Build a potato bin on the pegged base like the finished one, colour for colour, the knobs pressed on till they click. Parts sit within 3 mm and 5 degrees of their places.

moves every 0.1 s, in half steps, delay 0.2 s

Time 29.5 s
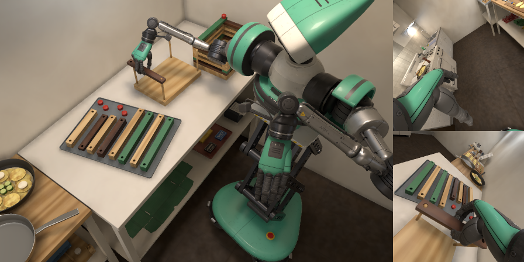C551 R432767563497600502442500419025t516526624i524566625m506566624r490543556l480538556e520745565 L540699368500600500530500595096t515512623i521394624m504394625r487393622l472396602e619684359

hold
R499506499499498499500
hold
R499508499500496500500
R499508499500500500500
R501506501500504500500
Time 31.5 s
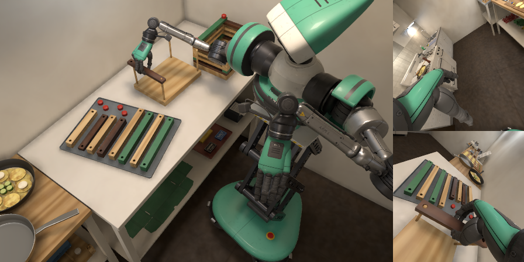C551 R432767563497600501438500421025t515526624i524566625m506566625r490543556l480538556e521746565 L540699368500600500530500595096t515512623i521394624m504394625r487393622l472396602e619684359

R500504500500500500500
R499502499500496500500
hold
hold
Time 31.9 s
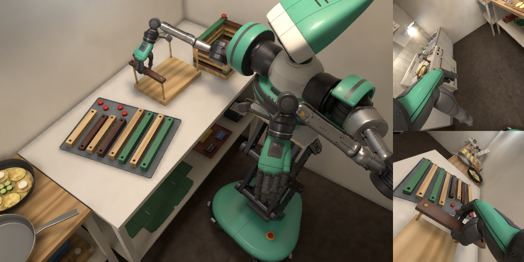C551 R433768564498600501437500422025t515526624i524566625m506566625r490543556l480538556e522747565 L540699369500600500530500595096t515512623i521394624m504394625r487393622l472396602e619684359

R500500500500502500500
hold
hold
hold
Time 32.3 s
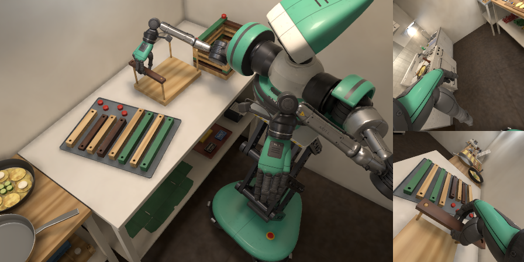C551 R432768564498600501438500422025t516526624i524566625m506566625r490543556l480538556e521747565 L540699368500600500530500595096t515512623i521394624m504394625r487393622l472396602e619684359

R500514503497498494500
R499532504492496490500
R497550503
R499566501
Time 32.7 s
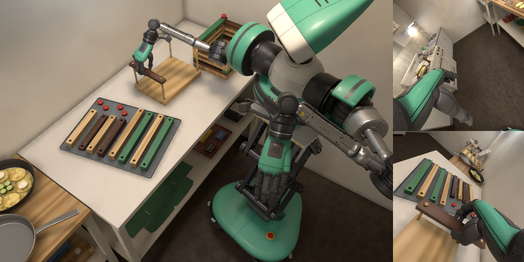C551 R432772564501600499438500421025t516526624i524566625m506566625r490543556l480538556e520746565 L540699368500600500530500595096t515512623i521394624m504394625r487393622l472396602e619684359

R500574500500500500500
R500574500
R500574500
R500570500
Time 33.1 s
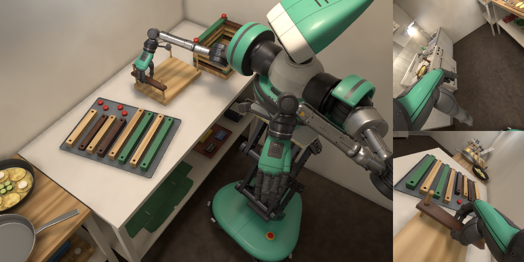C551 R432787565503600498439500421025t516526624i524566625m506566625r490543556l480538556e521749562 L540699368500600500530500595096t515512623i521394624m504394625r487393622l472396602e619684359

R500554500
R501536501
R500518500
hold
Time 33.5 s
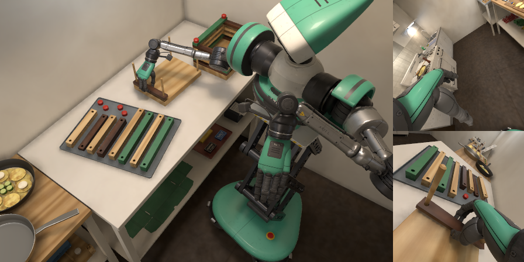C551 R432798565502600498439500421025t516526624i524566625m506566625r490543556l480538556e521751560 L540699368500600500530500595096t515512623i521394624m504394625r487393622l472396602e619684359

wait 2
Rt501515496i499492498m500494498l500499501
R499498501t500505499i500497499m500498499
Rt500499500i500501500m500501500l500501500
Rt500499500i500501500m500501500l500501499
Rt500498500i500502500m500502500
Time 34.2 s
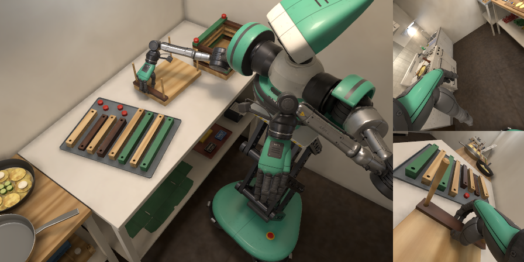C551 R432800565502600498439500421025t516525624i524566625m507566625r490543556l479537557e521752560 L540699368500600500530500595096t515512623i521394624m504394625r487393622l472396602e619684359

Rt500498500i500502500m500502500l501500500
Rt500495500i500507500m500506500r500499502l501500501
Rt499495500i500507500m500507500
Rr500498506l500500501
Rt499500500i499500500m500501501r500499504l500501501
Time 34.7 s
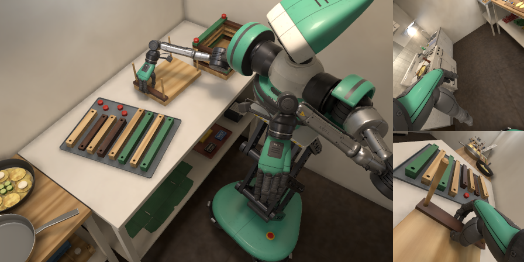C551 R432799565502600498439500421033t516522624i524570625m507569625r490543556l479538557e521752560 L540699368500600500530500595096t515512623i521394624m504394625r487393622l472396602e619684359

R501488499500502500500t500499500i500501500m500501501
R500472494t500499500m500501500r500500502l500501501
R487466472500512500500r500500502
R470472441500526500500l500500501
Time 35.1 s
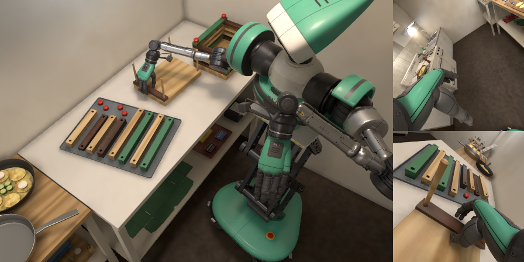C551 R432799565502600498438500421040t515519624i523574625m507574625r490541561l479538558e521752560 L540699368500600500530500595096t515512623i521394624m504394625r487393622l472396602e619684359

R456486414500538500500r500500502
R448494399501546501500r500500502
R445498394501548501500r500500502
R445500394501548501500
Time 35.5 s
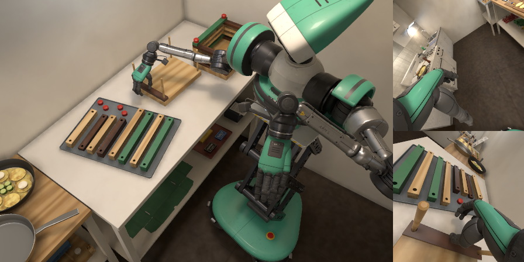C551 R427793553502600498426500433043t515518624i524576625m507576625r490541563l478538559e522755557 L540699369500600500530500595096t515512623i521394624m504394625r487393622l472396602e619684359

R445500394501550501500r500499501
R445500394501550501500r500499501
R445500394501548501500
R445500394501548501500
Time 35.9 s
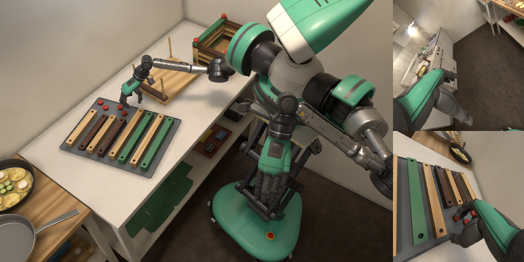C551 R413793528500600499405500468043t515518624i524576625m507576625r490540565l478538559e515760544 L540699368500600500530500595096t515512623i521394624m504394625r487393622l472396602e619684359

R444500395501550501500
R444502395501550501500
R448500399501546501500
R453500409501542501500
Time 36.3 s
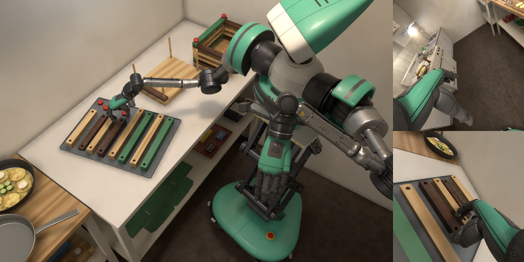C551 R403794508500600499400500499043t515518624i524576626m507576625r490540566l478538559e507761531 L540699368500600500530500595096t515512623i521394624m504394625r487393622l472396602e619684359

R462500428501534501500
R475500450503524500500
R486500474500514500500
R494498492500506500500
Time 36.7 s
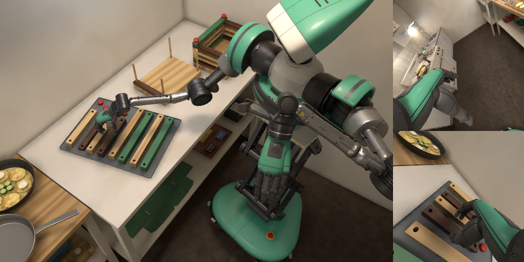C551 R392794488499600500404499529043t515518624i524576625m507576625r490540566l478538559e495756511 L540699368500600500530500595096t515512623i521394624m504394625r487393622l472396602e619684359

hold
hold
hold
R503502503
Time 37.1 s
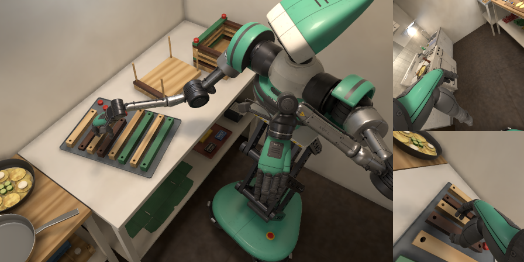C551 R390794484500600500406499535043t515518624i524576625m507576625r490540566l478538559e493754507 L540699368500600500530500595096t515512623i521394624m504394625r487393622l472396602e619684359

R508506518
R515512535
R519520541500502500500
R517528537
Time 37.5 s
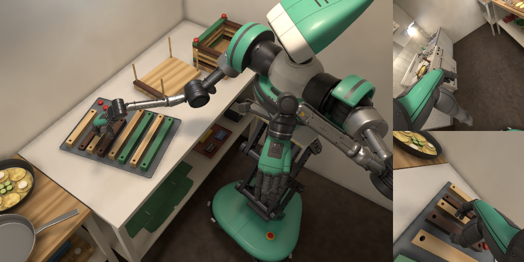C551 R392795487499600500406499535043t515518624i524576625m507576625r490540566l478538559e495756509 L540699368500600500530500595096t515512623i521394624m504394625r487393622l472396602e619684359

R510536522
R503538508
R500524500
hold
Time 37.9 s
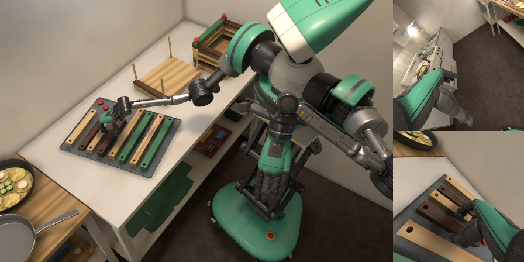C551 R394800493499600500407499536043t515518624i524576625m507576625r490540566l478538559e498758512 L540699369500600500530500595096t515512623i521394624m504394625r487393622l472396602e619684359

R501502499m500501501
hold
hold
hold
